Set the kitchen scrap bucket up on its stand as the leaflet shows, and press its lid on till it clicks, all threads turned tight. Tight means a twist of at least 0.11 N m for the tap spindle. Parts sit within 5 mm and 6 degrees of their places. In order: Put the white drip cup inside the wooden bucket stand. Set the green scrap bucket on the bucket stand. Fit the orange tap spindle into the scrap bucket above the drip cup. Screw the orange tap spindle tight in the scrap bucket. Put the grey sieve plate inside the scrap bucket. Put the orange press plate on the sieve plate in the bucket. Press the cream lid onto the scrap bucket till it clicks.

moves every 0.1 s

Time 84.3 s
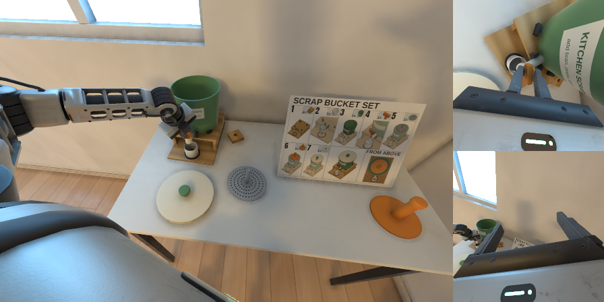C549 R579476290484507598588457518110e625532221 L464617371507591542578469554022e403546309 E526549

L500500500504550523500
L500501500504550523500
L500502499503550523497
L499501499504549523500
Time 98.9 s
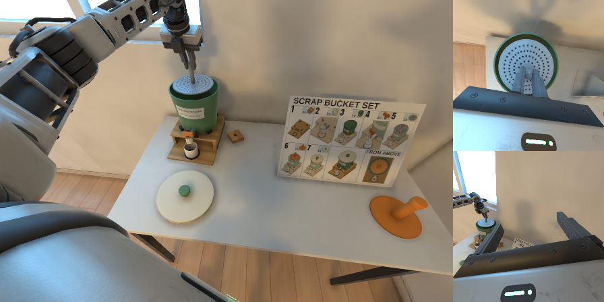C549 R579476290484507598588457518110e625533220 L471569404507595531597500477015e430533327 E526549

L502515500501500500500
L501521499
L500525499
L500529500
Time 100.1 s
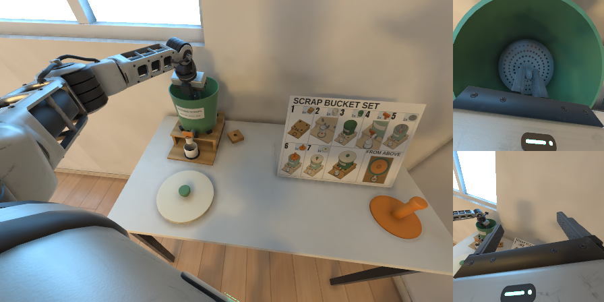C549 R579476290484507598588457518110e625533220 L471602404507594532597500477015e429546325 E526549

L500509500500500500520
L500505500
hold
hold
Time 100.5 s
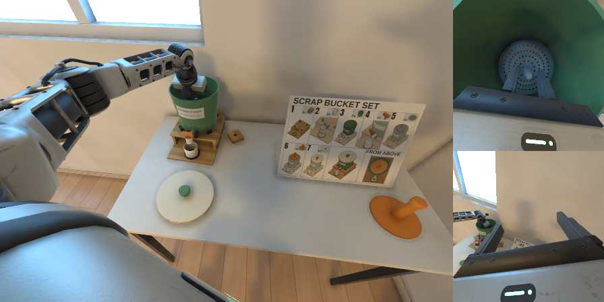C549 R579476290484507598588457518110e625533220 L472605404507594532597500477035e430547325 E526549

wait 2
E491500
E467500
E437500
E415500
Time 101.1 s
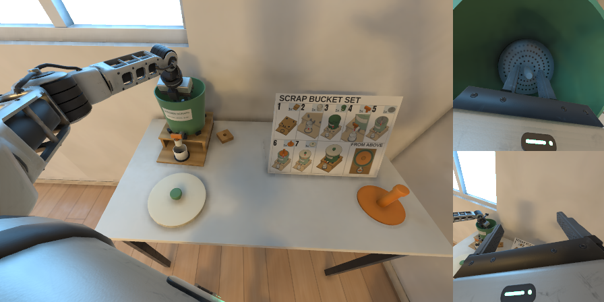C549 R574476296477507597587457524110e625533230 L459605401505594532599500484035e423547319 E522549

E412500
E432500
hold
hold
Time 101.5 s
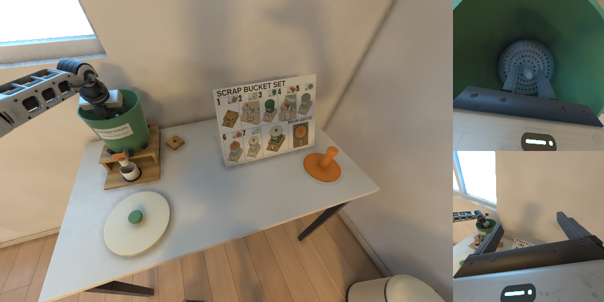C549 R546476317444507583573457553110e617533273 L401605375493594532598500520035e396547286 E501549

hold
hold
hold
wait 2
R507505504498502499460 L500491500
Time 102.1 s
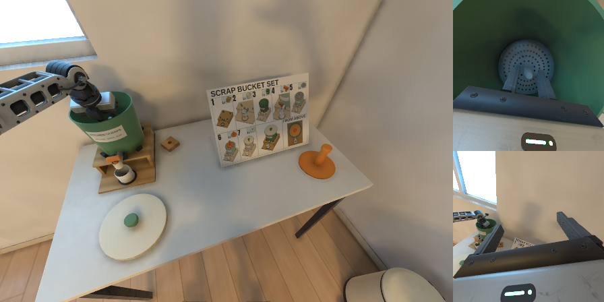C549 R544476318443507582572457554110e616533275 L398605373493594532598500522035e395547284 E500549

R515510509496504498460 L500481500
R526518515493507497472 L500471500
R533525519490510497500 L501465500
R534532520489512497500 L501466498
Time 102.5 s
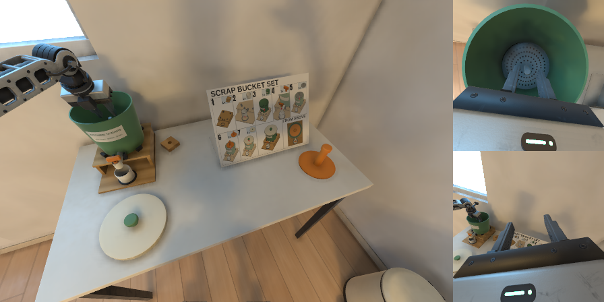C549 R555484324452518586576459551062e620535270 L398594373493594532598500522035e393542284 E500549

R533538520488512497500 L503470495
R530543519488512497500 L509474487500502500500
R526546517488513497500 L517476478501504500500
R522548515487513498500 L522478469500505500500
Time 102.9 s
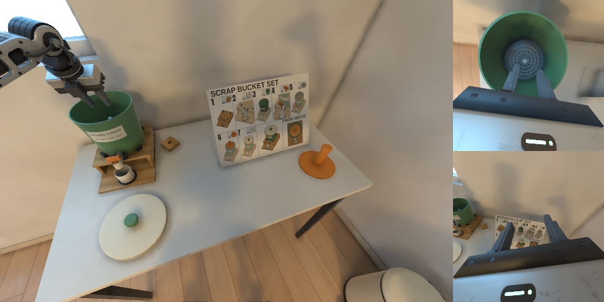C549 R568502333469535588583465543062e624539260 L402581368493594533598500519035e389538280 E500549

R519549514487512499500 L525478464500505500500
R518551512487512499500 L527478462500505500500
R516551511487512499500 L528479461500506500500
R514551511488512500500 L528480461500506499500
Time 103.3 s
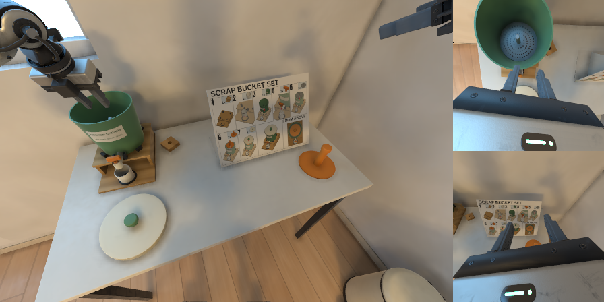C549 R575522338483550585589470535062e626541256 L412573353495594534599501512035e382536271 E500549

R513552510488513501500 L528481461499505499500
R513552509487513502500 L528482461499505500500
R512551509487512503500 L528483460500506500500
R512552509488512503500 L526484462500505499500
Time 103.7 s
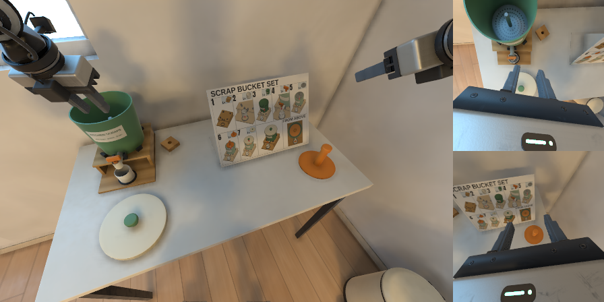C549 R581547343498567574596479521062e625546256 L425563334498594535600501503035e379533265 E500549

R511552509488512503500 L524486466499503499500
R511552509488512504500 L519489474
R511551509488513505500 L513493483
R511550509489513505500 L506497492
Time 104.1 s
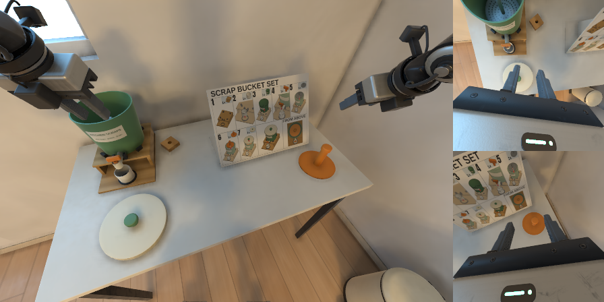C549 R586567346506578562599487508062e622553259 L433559323500594535600500500035e378531264 E500549

R511550509489512505500
R511550510489512506500
R511550510490512506500
R510547509492510506500
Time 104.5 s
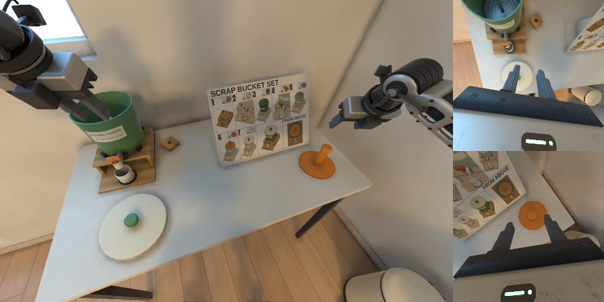C549 R591590351509588546599496490062e617560263 L434558322500594535600500500035e378531264 E500549

R509542509494508505500
R506531507
R502520504499501500500
R501510502
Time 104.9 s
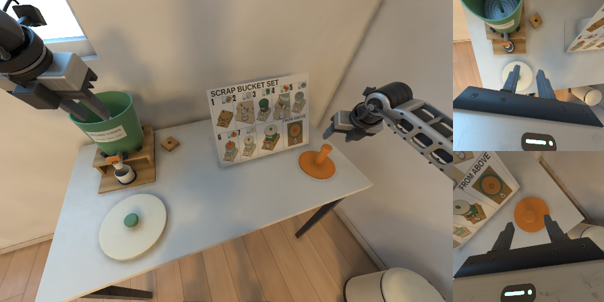C549 R594607354508592538598500481062e614565265 L434558322500594534600500500035e378531264 E500549

hold
hold
hold
hold
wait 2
